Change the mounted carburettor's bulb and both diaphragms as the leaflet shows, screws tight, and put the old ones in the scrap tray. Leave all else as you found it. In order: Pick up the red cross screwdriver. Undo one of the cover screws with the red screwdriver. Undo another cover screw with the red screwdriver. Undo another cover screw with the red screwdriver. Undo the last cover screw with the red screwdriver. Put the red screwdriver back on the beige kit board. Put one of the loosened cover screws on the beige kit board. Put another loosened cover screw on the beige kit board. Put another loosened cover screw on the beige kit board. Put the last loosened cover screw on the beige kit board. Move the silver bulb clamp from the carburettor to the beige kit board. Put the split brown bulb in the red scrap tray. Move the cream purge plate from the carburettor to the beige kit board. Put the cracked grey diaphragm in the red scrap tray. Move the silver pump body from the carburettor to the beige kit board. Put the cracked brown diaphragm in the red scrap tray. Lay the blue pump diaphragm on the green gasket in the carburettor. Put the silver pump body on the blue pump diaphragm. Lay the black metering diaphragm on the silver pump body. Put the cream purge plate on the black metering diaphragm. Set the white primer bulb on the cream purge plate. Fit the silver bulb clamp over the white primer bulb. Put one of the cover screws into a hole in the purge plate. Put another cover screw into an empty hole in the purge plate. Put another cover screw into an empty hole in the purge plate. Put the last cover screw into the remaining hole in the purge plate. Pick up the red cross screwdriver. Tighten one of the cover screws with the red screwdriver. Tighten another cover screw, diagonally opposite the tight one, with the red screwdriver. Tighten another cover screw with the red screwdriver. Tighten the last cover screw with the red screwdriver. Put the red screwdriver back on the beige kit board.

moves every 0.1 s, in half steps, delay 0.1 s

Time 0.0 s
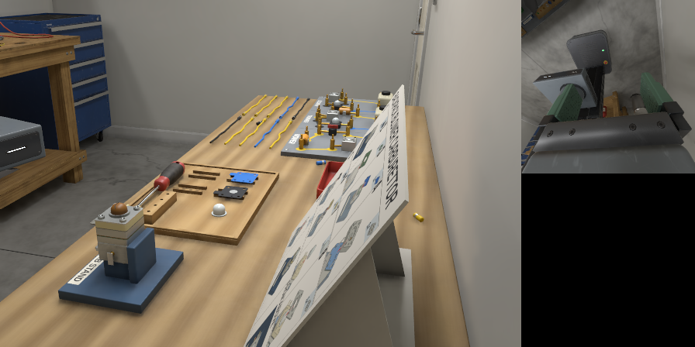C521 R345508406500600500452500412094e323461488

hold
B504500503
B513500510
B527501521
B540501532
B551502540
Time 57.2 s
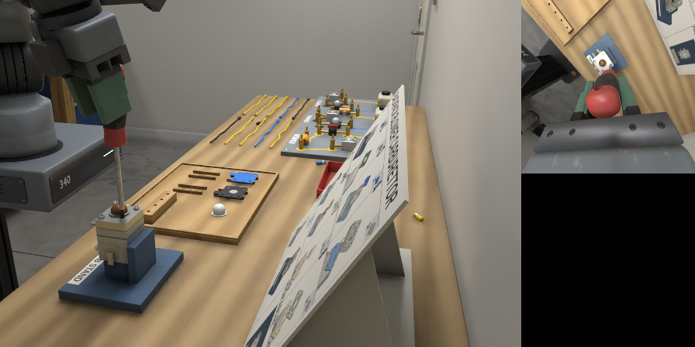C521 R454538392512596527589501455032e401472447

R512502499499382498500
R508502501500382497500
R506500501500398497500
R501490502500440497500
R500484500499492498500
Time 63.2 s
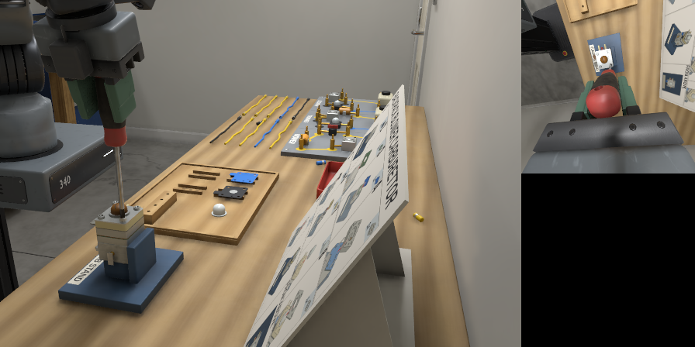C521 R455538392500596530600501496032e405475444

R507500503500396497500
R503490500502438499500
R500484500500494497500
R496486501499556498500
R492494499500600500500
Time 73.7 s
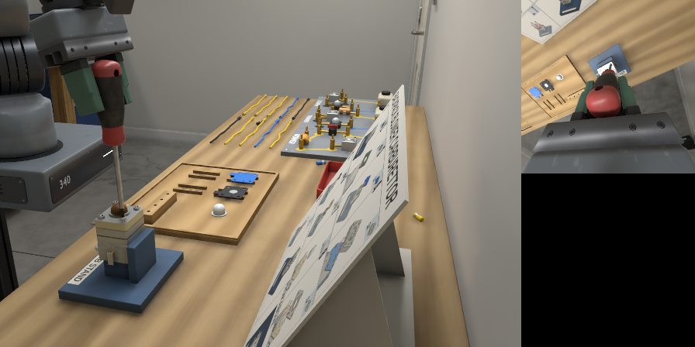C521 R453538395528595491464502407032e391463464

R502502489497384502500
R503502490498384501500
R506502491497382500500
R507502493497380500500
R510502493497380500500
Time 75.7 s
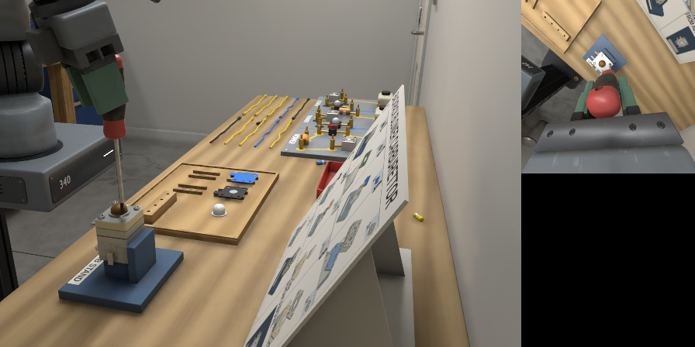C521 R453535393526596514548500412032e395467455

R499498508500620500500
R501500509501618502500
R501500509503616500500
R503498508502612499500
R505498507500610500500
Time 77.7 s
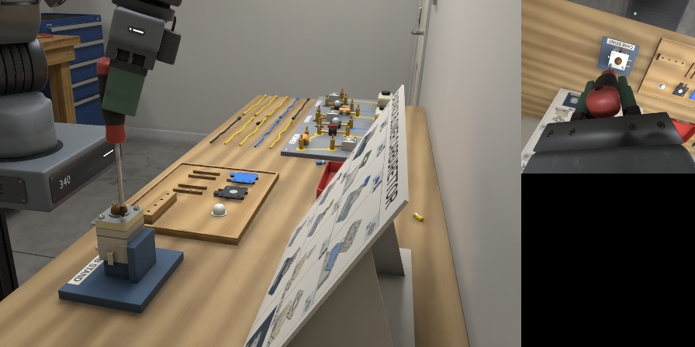C521 R457538395472596493477501597032e409472453

R498502504500454500500
R498502501500472500500
hold
hold
R496502505500452500500
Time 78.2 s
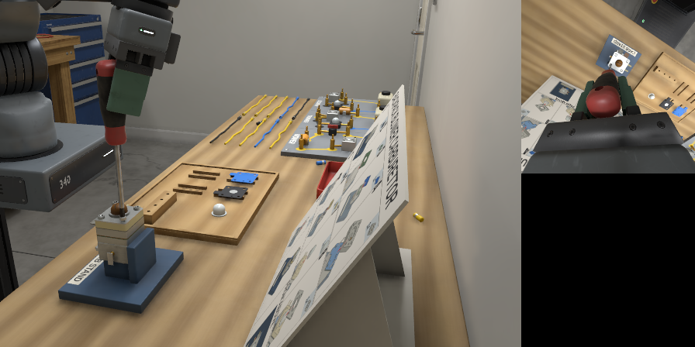C521 R457538395474596487457501590032e407470456

R491502509500404500500
R490502510500382500500
R491502504501380502500
R490502500502380503500
R490502497502382503500
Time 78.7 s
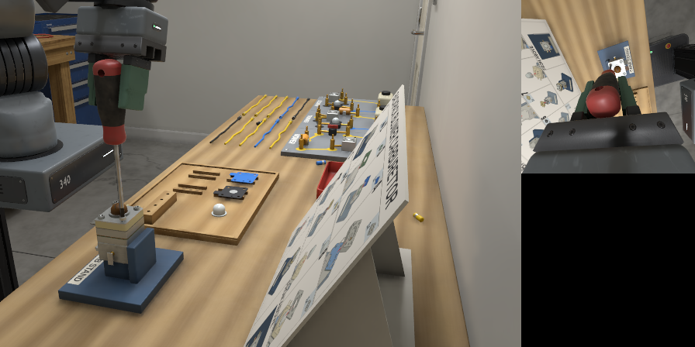C521 R455538396498596470401502514032e396464465

R490502497502388503500
R492502496500392503500
R494504495500394503500
R494502492500396503500
R496502491500396503500
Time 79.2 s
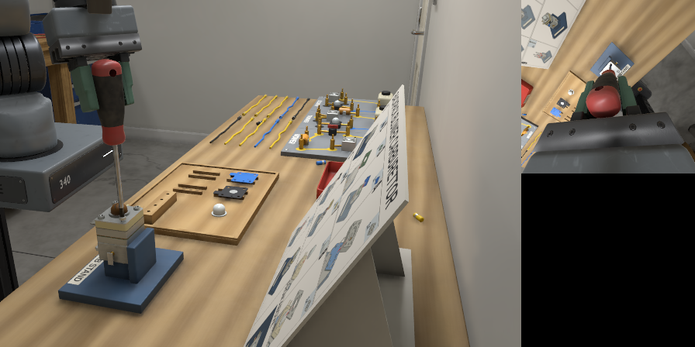C521 R453538395523595481434502425032e390463466

R498502490500394503500
R500502490498392501500
R502502489498384501500
R503502490498380501500
R504502492498380501500
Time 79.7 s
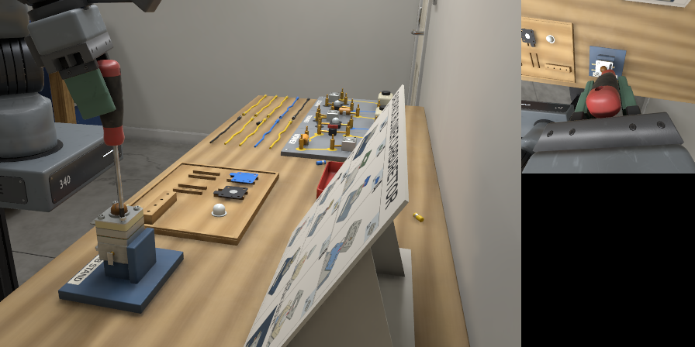C521 R453538393528595510528501404032e394466456

R505502497497396500500
R503502498497438500500
R502502499498478501500
R500502500500496500500
hold
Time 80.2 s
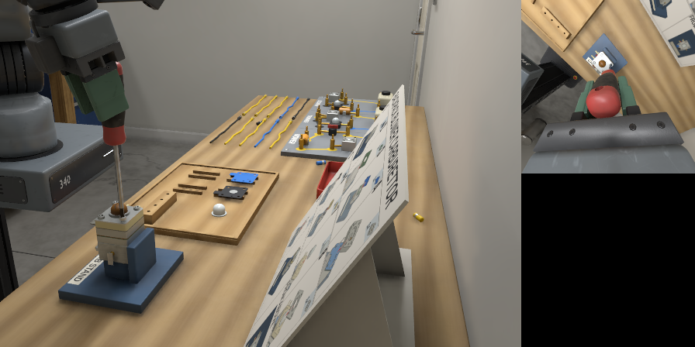C521 R453538392521596521570500429032e398469451

hold
R501492502
R501482502500508503500
R500476503498546501500
R497476507500588500500
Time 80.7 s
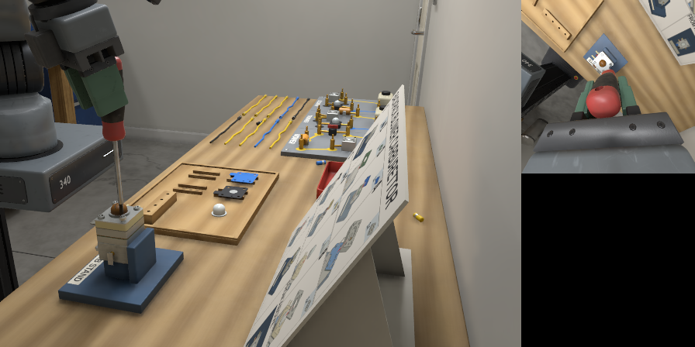C521 R453535393523596518561500420032e397468453

R497484510500610500500
R500490510500612500500
R502496510500614500500
R502496513500614500500
R504496517500610500500
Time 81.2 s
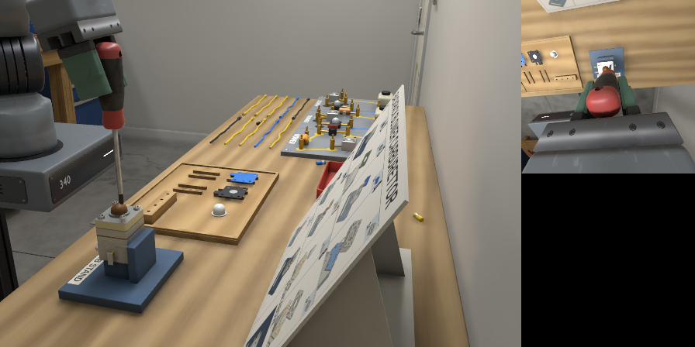C521 R453532395527596489464500407032e390463466

R507496517500606500500
R510498518502604499500
R511498519502604499500
R513498518500606500500
R513500518500612500500
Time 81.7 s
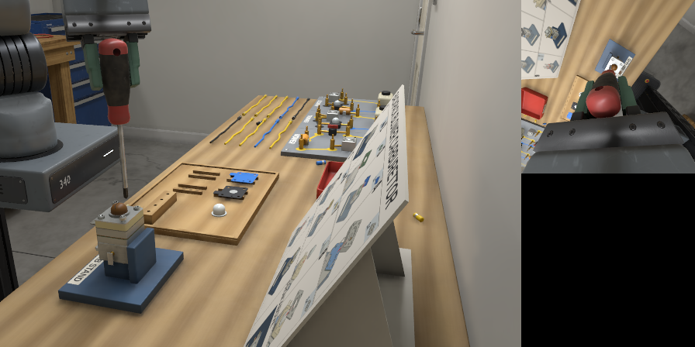C521 R455532400508596472403500475032e391462469

R513500515500616500500
R512502514500614500500
R512502511499614498500
R510502508499616498500
R508502504500614500500
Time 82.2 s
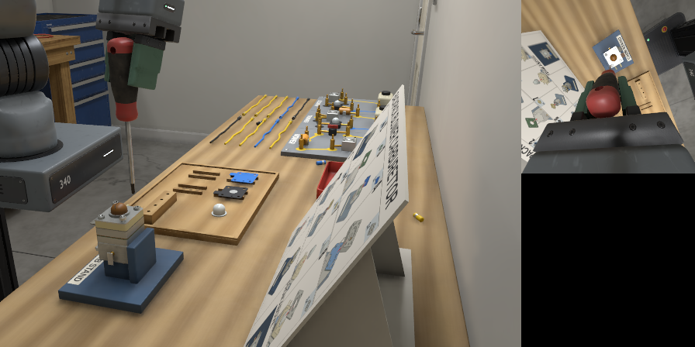C521 R458532404480596479429501571032e402466463

R506502501500616500500
R502504496500616500500
R500504493500614500500
R500510493500600500500
R499518496498576501500
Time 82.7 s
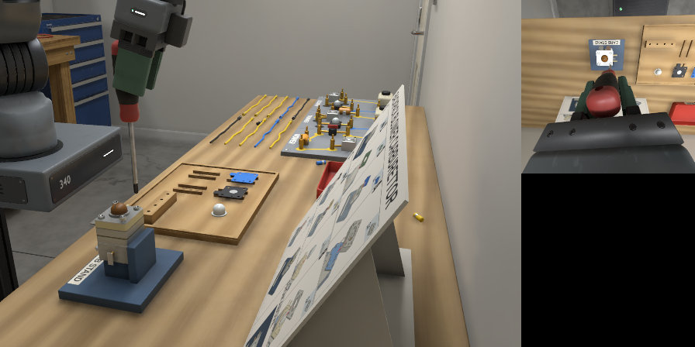C521 R459533403472596506522500598032e410472454

R498518497498548501500
hold
hold
R501500502500500500500
hold
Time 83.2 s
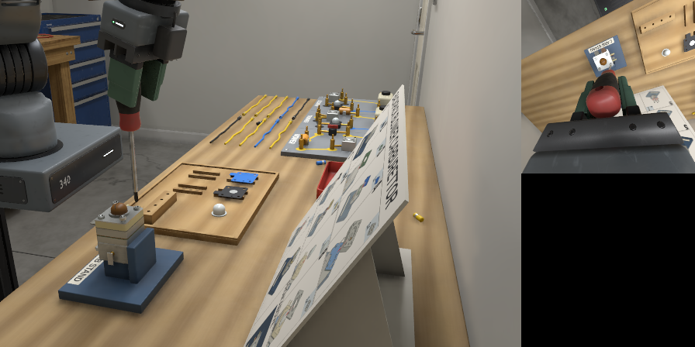C521 R459536402473596512542501591032e410473452

R500500500
R499502498
R499506498
R500512500
R500514500
R501512502500488500500
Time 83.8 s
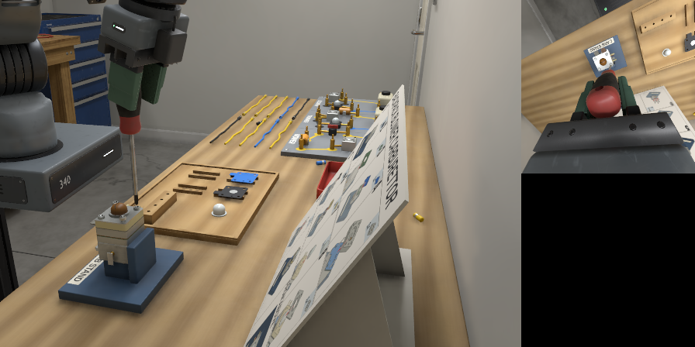C521 R459538402473596512542501591032e411473452

R501506502500466500500
R501502504500452500500
R501504504500448500500
R501504502500460500500
R500504500500480500500
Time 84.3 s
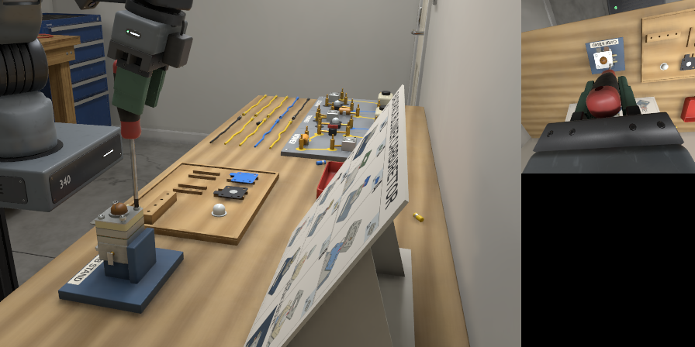C521 R459538403471596502511501599032e410472455

hold
hold
R499504506500450500500
R498504511500402500500
R495504513500378500500
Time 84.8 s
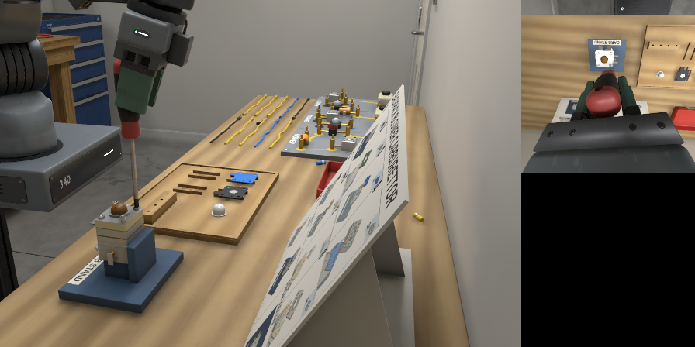C521 R459538404471596494483501599032e408469458

R493504507503378500500
R491504504504380502500
R491504504504378502500
R490504502501378502500
R490504500502380503500
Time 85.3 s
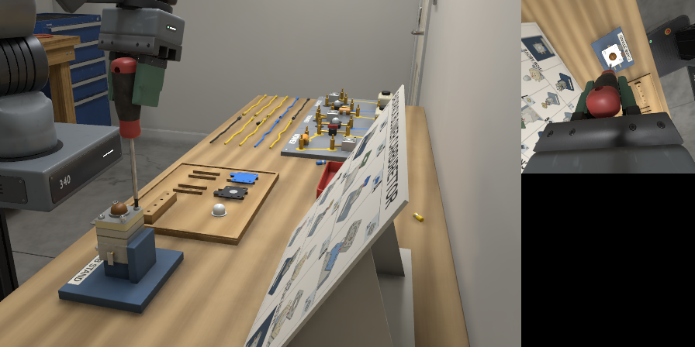C521 R457538406493595471404502529032e395463468

R490504497502386503500
R491504494501392504500
R493504493500394503500
R494504492500398503500
R496504491500398503500
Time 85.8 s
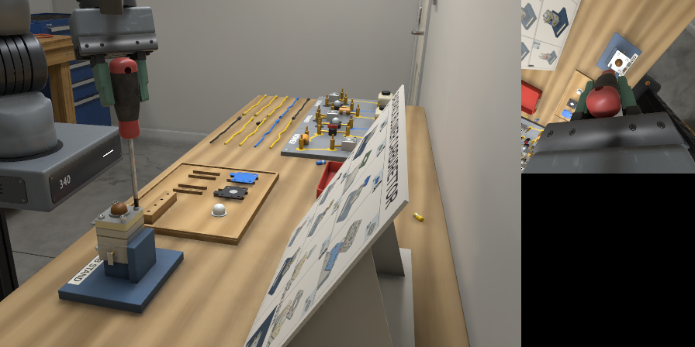C521 R455538405521595479424502435032e388462471

R496504491497398502500
R499504491497396502500
R502504489497390502500
R504504488498382501500
R505504489497380500500
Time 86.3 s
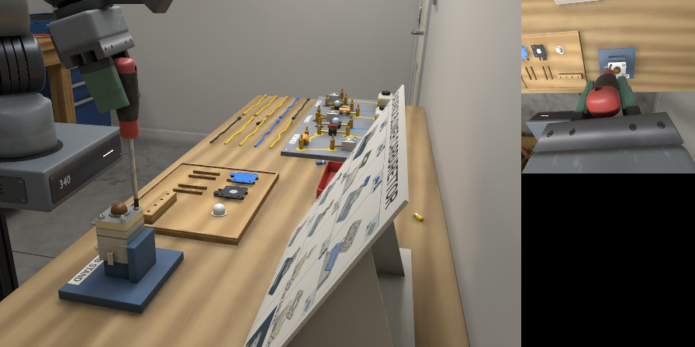C521 R455538403529596505511502401032e392464462

R506504491497380500500
R510504493497378500500
R511504495499380498500
R510504498498378497500
R510504500498378497500
